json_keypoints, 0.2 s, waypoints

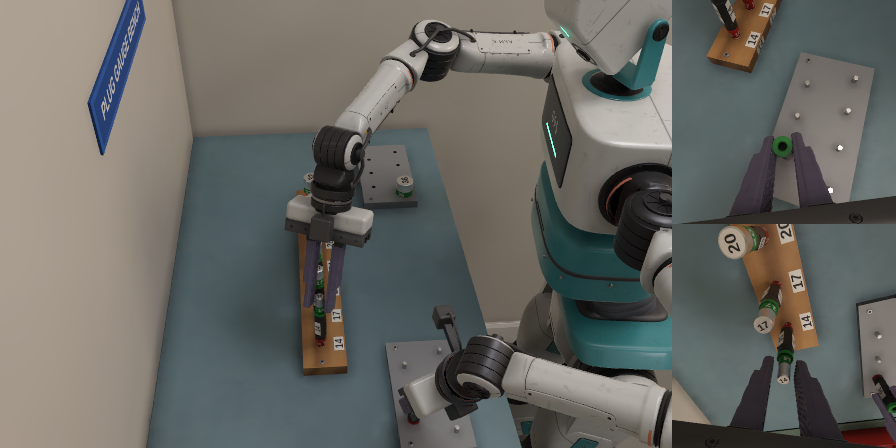R 511 190 127, 9 34 -94, -96 26 0, 25. L 352 325 59, 28 -42 -87, -83 -55 0, 19. Base. Camera 416 1013 991, 6 -76 -65, -100 -8 0
{"right": {"points": [500.0, 150.0, 239.7, 532.4, 184.4, 127.2, 489.4, 196.1, 127.2]}, "left": {"points": [318.7, 375.3, 162.7, 335.3, 314.2, 58.8, 368.1, 335.8, 58.8]}, "base": [0.0, 0.0, 0.000]}

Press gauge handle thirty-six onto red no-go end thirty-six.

{"right": {"points": [500.0, 150.4, 240.5, 532.4, 184.3, 127.8, 489.3, 196.0, 127.8]}, "left": {"points": [318.6, 375.1, 163.0, 339.8, 317.0, 59.2, 363.9, 333.0, 59.2]}}
